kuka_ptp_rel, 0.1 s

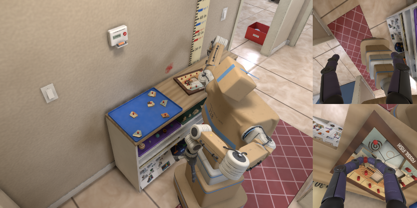R joints 55 141 -133 78 -23 39 -6, -223 -682 67, 0 -1 -100, 68 74 0, 7, tips 0 -11 146, 0 13 146. L joints 118 25 -97 112 -83 22 -93, 366 161 182, 1 0 -100, 0 -100 0, 126, tips 0 75 146, 0 -74 147. Torso joints 417. Base. Camera 740 697 1286, -24 -67 -70, -95 32 1

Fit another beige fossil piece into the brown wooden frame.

R: PTP_REL {A1 0.37, A2 -0.12, A3 -0.13, A4 -0.10, A5 -0.16, A6 -0.25, A7 0.37}
R: GRIP(0.0)
